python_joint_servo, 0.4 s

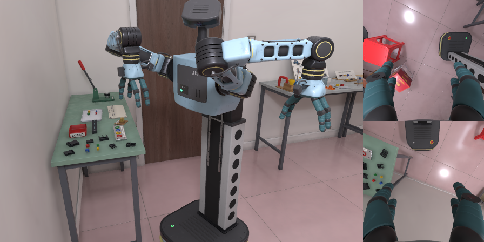R joints 116 14 -89 89 115 -98 -13, 411 12 316, 0 0 -100, 0 100 0, 112, tips 19 -66 131, 19 66 131, -19 66 131, -19 -66 131. L joints 115 8 61 129 -124 -92 -54, 76 498 295, 0 0 -100, 0 -100 0, 112, tips 19 66 131, 19 -66 131, -19 -66 131, -19 66 131. Torso joints 657. Base. Camera 879 855 590, -60 -72 -36, -77 64 0
right.servo_j([2.029, 0.246, -1.557, 1.548, 2.015, -1.702, -0.236])
right.gripper.move(0.112)
right.move_thumb(0.019, -0.066, 0.131)
right.move_index(0.019, 0.066, 0.131)
right.move_middle(-0.019, 0.066, 0.131)
right.move_ring(-0.019, -0.066, 0.131)
left.servo_j([2.002, 0.148, 1.069, 2.252, -2.170, -1.609, -0.951])
left.gripper.move(0.112)
left.move_thumb(0.019, 0.066, 0.131)
left.move_index(0.019, -0.066, 0.131)
left.move_middle(-0.019, -0.066, 0.131)
left.move_ring(-0.019, 0.066, 0.131)
torso.move(0.657)
base.move(0.000, 0.000, 0.000)

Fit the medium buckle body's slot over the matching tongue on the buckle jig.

right.servo_j([2.003, 0.323, -1.574, 1.591, 1.985, -1.694, -0.277])
right.gripper.move(0.099)
right.move_thumb(0.019, -0.054, 0.131)
right.move_index(0.019, 0.054, 0.131)
right.move_middle(-0.019, 0.054, 0.131)
right.move_ring(-0.019, -0.054, 0.131)
left.servo_j([2.001, 0.145, 1.067, 2.254, -2.171, -1.610, -0.951])
